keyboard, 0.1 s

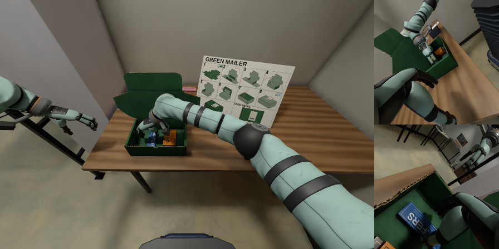R -168 452 346, 0 100 7, -100 0 1, 50, tips 13 8 105, 17 71 106, 3 71 105. L -402 369 308, 0 100 0, -95 0 -30, 69, tips 13 2 104, 17 -80 105, 3 -80 105. Base. Head 0 34. Camera 1279, 0 74 68, 100 0 0

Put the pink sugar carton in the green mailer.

R> d1 r17 x1 L> x1
